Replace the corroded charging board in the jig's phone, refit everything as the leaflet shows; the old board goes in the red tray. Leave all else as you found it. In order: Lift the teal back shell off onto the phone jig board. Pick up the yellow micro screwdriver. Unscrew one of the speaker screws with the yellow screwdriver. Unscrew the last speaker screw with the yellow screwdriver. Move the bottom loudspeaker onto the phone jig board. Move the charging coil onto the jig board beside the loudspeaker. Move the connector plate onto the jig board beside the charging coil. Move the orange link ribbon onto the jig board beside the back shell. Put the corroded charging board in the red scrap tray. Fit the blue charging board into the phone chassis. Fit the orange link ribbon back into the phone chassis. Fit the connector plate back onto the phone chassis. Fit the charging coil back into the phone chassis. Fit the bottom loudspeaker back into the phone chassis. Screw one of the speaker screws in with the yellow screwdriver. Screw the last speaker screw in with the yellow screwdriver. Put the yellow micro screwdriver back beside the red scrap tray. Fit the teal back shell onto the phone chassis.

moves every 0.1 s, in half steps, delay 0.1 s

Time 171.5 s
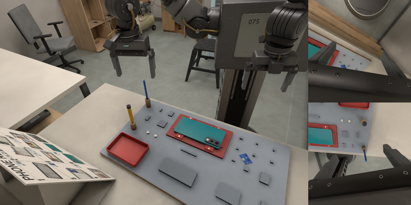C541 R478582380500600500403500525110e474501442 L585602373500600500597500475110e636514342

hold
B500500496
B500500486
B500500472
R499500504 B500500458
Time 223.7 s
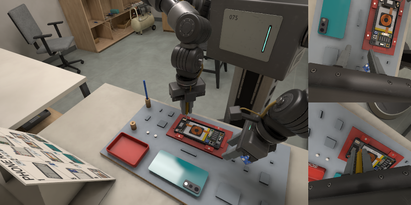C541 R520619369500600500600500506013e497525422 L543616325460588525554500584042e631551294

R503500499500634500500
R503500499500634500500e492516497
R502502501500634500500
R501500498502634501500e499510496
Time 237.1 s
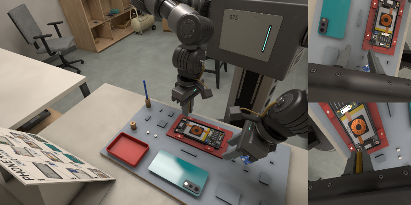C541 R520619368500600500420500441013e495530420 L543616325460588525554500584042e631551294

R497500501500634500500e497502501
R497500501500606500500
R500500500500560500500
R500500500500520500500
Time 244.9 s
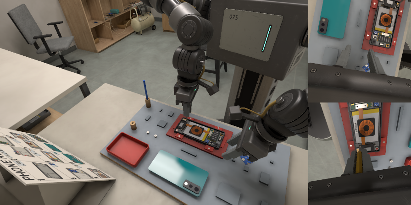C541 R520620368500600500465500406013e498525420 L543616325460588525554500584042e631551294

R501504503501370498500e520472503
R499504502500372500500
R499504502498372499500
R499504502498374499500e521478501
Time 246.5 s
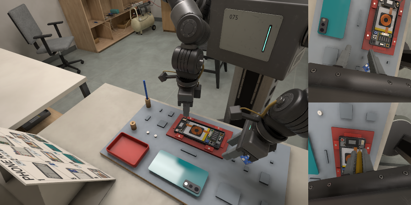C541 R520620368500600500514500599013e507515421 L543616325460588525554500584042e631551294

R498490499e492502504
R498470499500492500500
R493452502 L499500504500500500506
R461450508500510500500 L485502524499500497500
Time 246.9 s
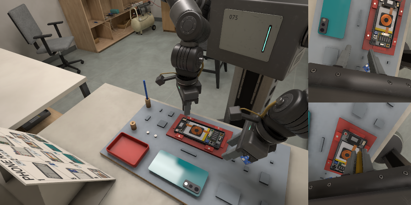C541 R519617368500600500488500599013e505515421 L543616325460588525554500584042e631551294

R426462517500522500500 L468506550498500495500
R397480521500530500500 L448510575497500490500
R388490524500530500500 L434512592498500489500
R386494524500530500500e447520537 L431512601497500490500
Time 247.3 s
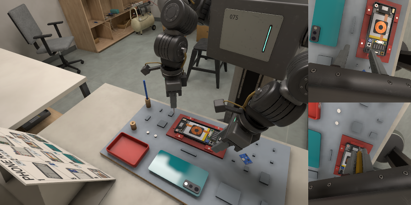C541 R505610371500600500502500600013e501511428 L536618335464590524554499584048e622550296

R390492523500530500500e446526534 L434512600497500490500
R390492523500532500500e446532532 L437510597497500490500
R390494523500532500500e457526525 L439510591497500490500
R388496523500532500500e466526520 L446516576496500492500
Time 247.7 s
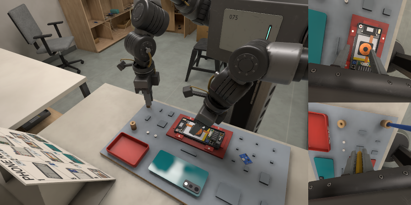C541 R484608376501600500523500597013e491516435 L524620353470593522554497584048e598548304

R393494522501528503500e469528515 L454522558
R406494520501526503500e476528509 L466524537
R423494515501522503500 L476522521
R441496511500518500500 L489514509
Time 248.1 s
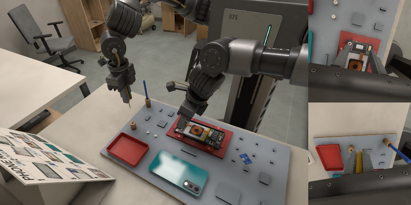C541 R464608380501600500541500591013e484521438 L515624364473594521554497584048e583549313

R455496508499512502500 L497506503
R475498506
hold
R500500500500500500500
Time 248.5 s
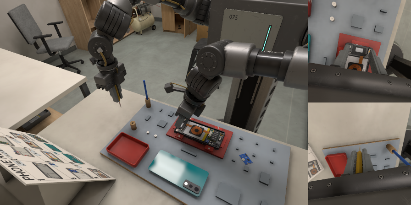C541 R456607382500600500547500588013e483523438 L514625365473594521554497584048e582550314

hold
hold
L499508502500502500494
L496518505
L496520505
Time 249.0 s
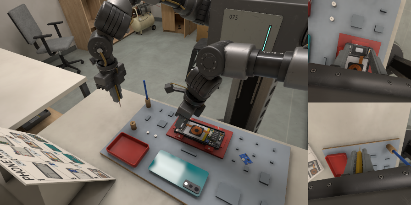C541 R457607382500600500547500588013e483523438 L514626365473594521555497584043e582550314

L497516503
L500512500
L502512501
hold
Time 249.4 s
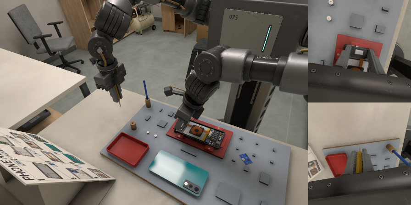C541 R456607381500600500547500588013e483523438 L514630366473594521555497584042e580553315

hold
L500500500
L500500500500500500497
hold
L500502500
L500504500
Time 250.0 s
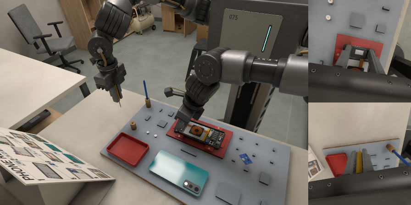C541 R456607381500600500547500588013e483523438 L514630366473594521555497584041e581554315

L500506500
hold
L500502500501500498489
hold
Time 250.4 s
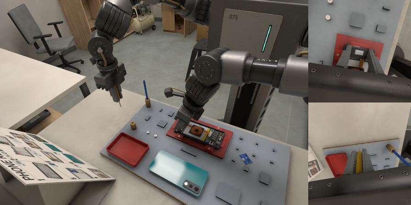C541 R457607382500600500547500588013e483523438 L514631366473594521555497584039e580554315

hold
L500504500500500500500
hold
L500500500
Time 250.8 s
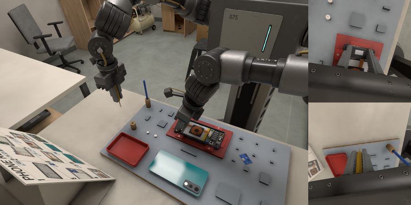C541 R457607382500600500547500588013e483523438 L514631366473594521555496584037e580554315

L500498500
L500496500
L500494500
L500494500
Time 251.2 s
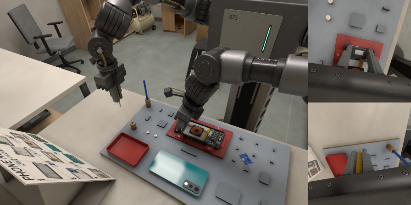C541 R456607381500600500547500588013e483523438 L514630366474594522555496584037e580553315

L500492500
L500490500
L499488504
L492484523
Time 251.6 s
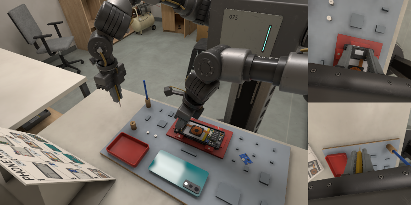C541 R456607381500600500547500588013e483523438 L514629365474594522555496584037e580553315

L483486543
L472490562
L467498569
L471504566
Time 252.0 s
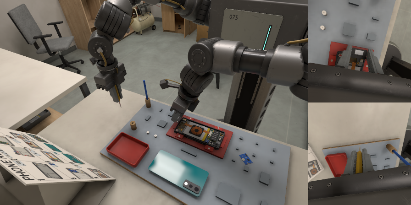C541 R457607381500600500547500588013e483523438 L510627374474594522555496584037e576551319

L477510555
L482514540
L488514530
L492510516
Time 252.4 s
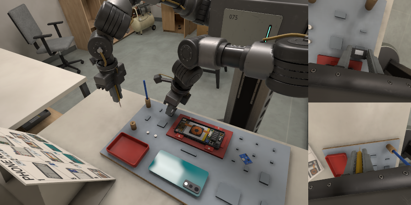C541 R456607382500600500547500588013e483523438 L506629384474594522555496584037e568552327

hold
hold
L502498501
hold
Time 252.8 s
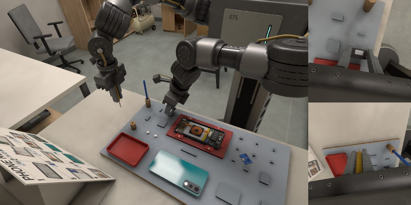C541 R457607381500600500547500588013e483523438 L505629385474594521555496584037e567553329

L500502500
L500510500
L500516500
L502516501
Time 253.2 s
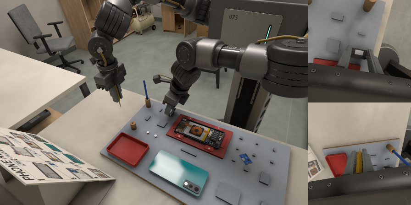C541 R456607382500600500547500588013e483523438 L505630385474594521555496584037e567554329

L502512501
L499506502499500502500
L500502500499500502510
L500500500500500500507
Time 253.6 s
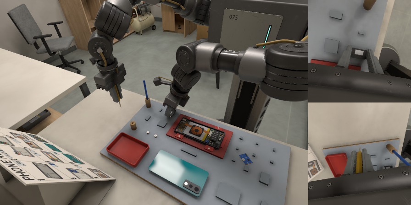C541 R456607381500600500547500588013e483523438 L505632385473594521555497584037e566555329

hold
hold
L500492500500500500504e502484501
L500480500e501480503
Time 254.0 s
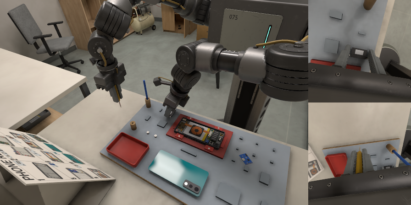C541 R456607381500600500547500588013e483523438 L505633385473594521555496584044e566555329

L506464496e508474496
L513456488501500503500e518472485
L519458475505500510500e540482459
L524474466514500522500
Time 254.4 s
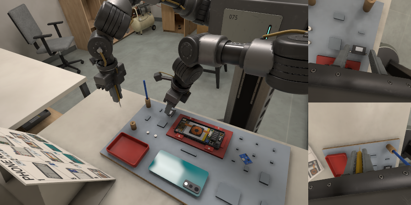C541 R456607382500600500547500588013e483523438 L506626384472594522555497584048e568551328

L528488461519500532500
L530496457522498535500
L532496458521498537500
L532496456523500538500
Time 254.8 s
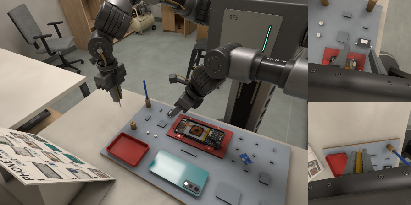C541 R457607381500600500547500588013e483523438 L511623376454583532555498584048e583556312

L534496457523500538500
L532496456523500538500
L534496457523500538500
L534494457523500538500
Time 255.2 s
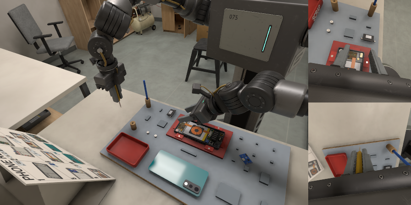C541 R457607381500600500547500588013e483523438 L518622368436564543555499584048e606571299

L533496459522500535500
L533498461520500533500
L528506467515498524500
L524514474508498513500
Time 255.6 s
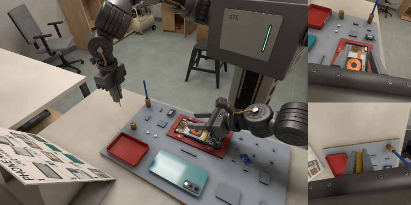C541 R457607381500600500547500588013e483523438 L524622360424542550555500584048e630586295

L515516486504500506500
hold
hold
hold
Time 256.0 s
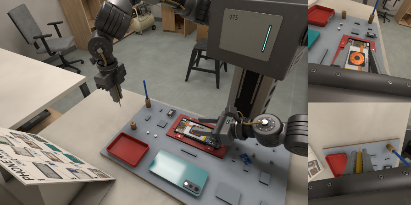C541 R457607381500600500547500588013e483523438 L527624357422537550554500584048e638590296

L502512501
L502522501498500499500
L500526500
L498520499e497506501
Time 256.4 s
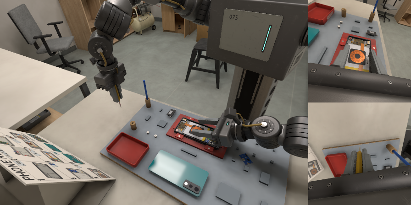C541 R457607381500600500547500588013e483523438 L527627357422538550554500584048e638591296

L500516500e497502501
L500514500
hold
hold
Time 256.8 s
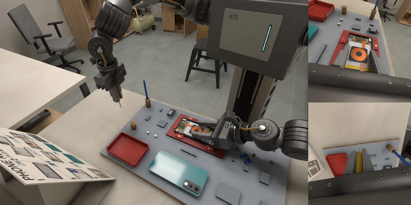C541 R457607381500600500547500588013e483523438 L527629357422537550554500584048e637592296

hold
L500506500501500498489
hold
hold
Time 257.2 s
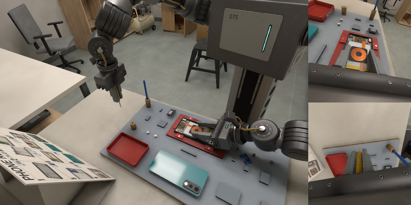C541 R457607382500600500547500588013e483523438 L527629357422537550554500584044e637592296

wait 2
L502504501498500499490
L502500501
L502498501
L502494501
L500488500
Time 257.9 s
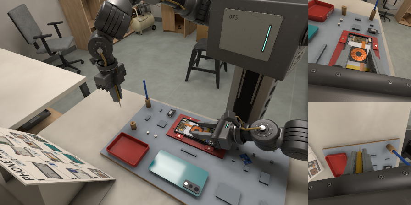C541 R456607381500600500547500588013e483523438 L527629357422537550554500584043e638592296

L498482499
L490474505499500497500
L475470510
L450478521496500492500
